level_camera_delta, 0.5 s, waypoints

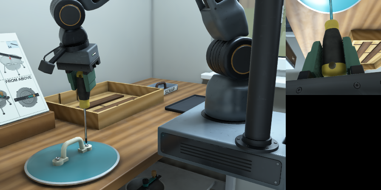R -157 163 751, 8 96 28, -94 -2 34, 32. Base. Camera 368, 0 25 97, 100 1 0

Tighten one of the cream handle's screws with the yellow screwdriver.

R502500501501377499490 B500500500
